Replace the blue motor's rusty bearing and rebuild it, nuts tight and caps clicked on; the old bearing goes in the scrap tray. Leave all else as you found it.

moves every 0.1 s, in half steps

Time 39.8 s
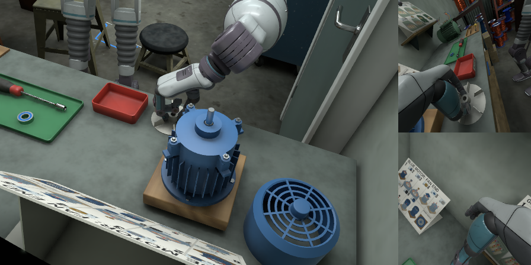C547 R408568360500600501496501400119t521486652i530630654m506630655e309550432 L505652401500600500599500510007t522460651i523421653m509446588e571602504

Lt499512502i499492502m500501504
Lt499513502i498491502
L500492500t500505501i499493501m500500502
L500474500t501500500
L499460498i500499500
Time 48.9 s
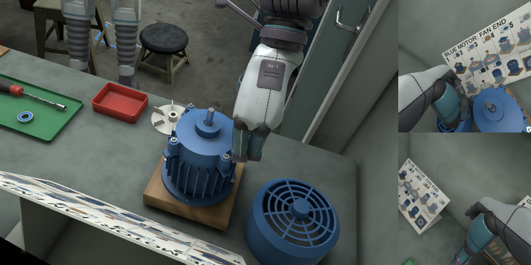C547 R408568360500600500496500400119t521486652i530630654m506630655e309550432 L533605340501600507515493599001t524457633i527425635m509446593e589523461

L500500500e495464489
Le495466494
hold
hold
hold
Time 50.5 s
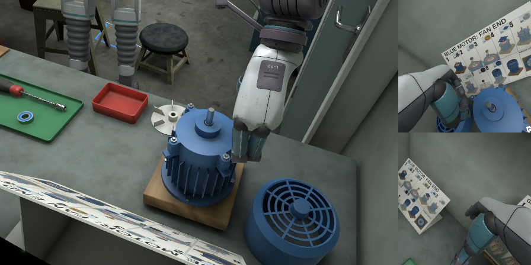C547 R408568360500600501496501400119t521486652i530630654m506630655e309550432 L533605340501600507516493599001t524457633i527425635m509446593e588517460

L497502500499514498500
L493506497497528500500
L488510497497542502500
L485512496498554504500
L488512497497558502500
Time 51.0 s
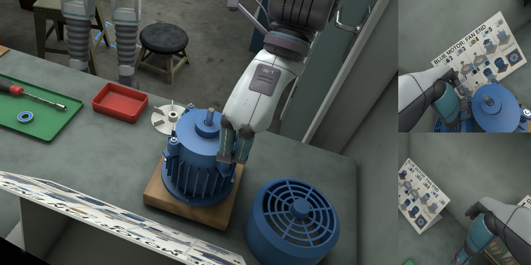C547 R408568360500600501496501400119t521486652i530630654m506630655e309550432 L530607340502600505544495590001t524457633i527425635m509446593e587519459

L489512495498558504500e492546489
L490512497498560504500e488558484
L494512499497564507500
L499510498497568507500
L499510498497566507500
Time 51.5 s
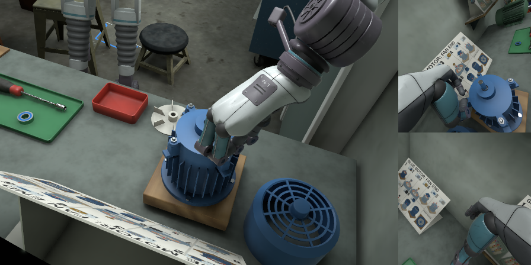C547 R408568360500600501496501400119t521486652i530630654m506630655e309551432 L529610339500600500587500550001t524457633i527425635m509446593e583531453

L497512500499558506500
L497514500501544504500
L499516498501528502500e475510472
L500516500e486502483
L500506500502504499500
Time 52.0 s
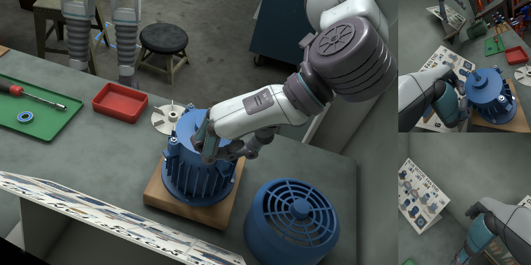C547 R408568360500600501496501400119t521486652i530630654m506630655e309550432 L528613338497600499598503517001t524457633i527425635m509446593e577536445

hold
L500500500500500500500
hold
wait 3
L503500500t500496500i500504500
Lt500494500i501505500
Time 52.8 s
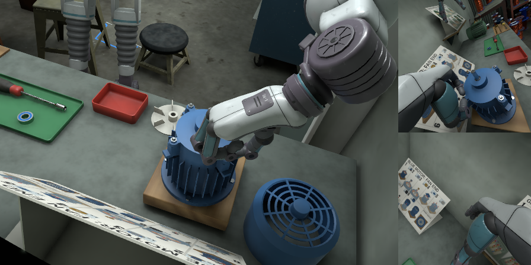C547 R408568360500600501496501400119t521486652i530630654m506630655e309550432 L528614338497600500599503517000t524457633i527426636m509446593e576536445

L503500500i501505500
Lt500496500i501505500
Lt501492495i501509495m500500498
L500502500500498500500t503483489i504518488m500501496
L502502499500494500500t505475483i506524482
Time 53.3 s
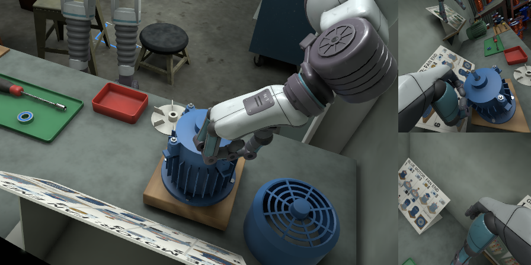C547 R408568360500600501496501400119t521486652i530630654m506630655e309550432 L528614338497600499598503517000t524454634i527429636m509446591e576536445

L503502500500486497500m500500496
L503502500502460496500t505473483i506525482m500500496
L503502500501434494500m500500496
L503502500501426494500m500500496e538466546
L503502500502428496500e527456535
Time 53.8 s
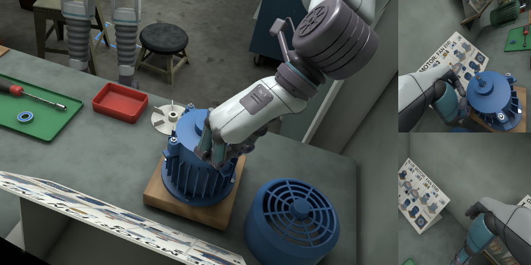C547 R408568360500600501496501400119t521486652i530630654m506630655e309550432 L528613338502600501583498556000t524454634i527429636m509446585e583531453

L501502502503434498500m500500496
L501502502503440498500
L501502502503444498500t505473482m500499497e507470507
L501502502502444499500
L501502502502446499500e506502508
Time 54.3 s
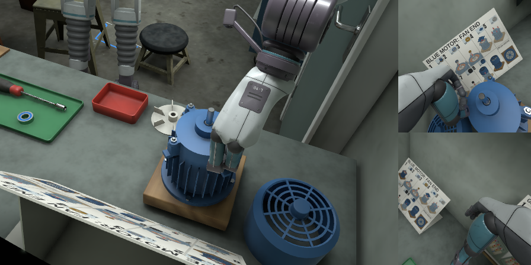C547 R408568360500600501496501400119t521486652i530630654m506630655e309551432 L528613339502600505539494592000t524454634i527429636m509445580e586523457

L501502502502456499500m500499498e503520508
L501502502500468497500
L501502502500482497500
hold
hold
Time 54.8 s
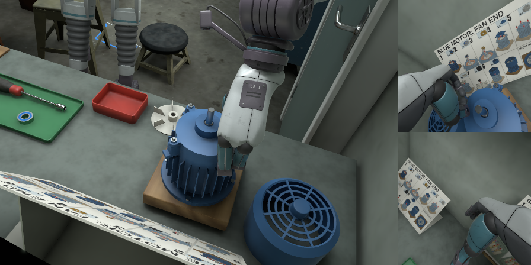C547 R408568360500600501496501400119t521486652i530630654m506630655e309550432 L529613339501600507515493599000t524454634i527429636m509444578e586525457

hold
Lt502485492i503514492
Lt499500500i500501500
L500502503t500501500i500499500
hold
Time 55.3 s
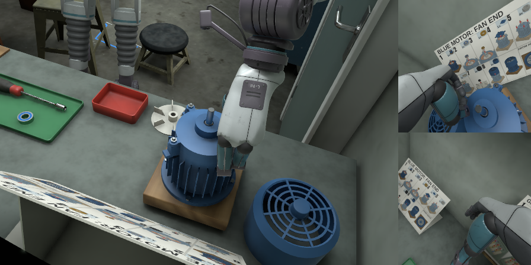C547 R408568360500600501496501400119t521486652i530630654m506630655e309550432 L528613339501600507515493599000t524454634i527429636m509444578e586525457

Lt500502500i499499500
Lt500502500i499499500
Lt500505500i499496500
Lt500504500i499495500
Li499495500
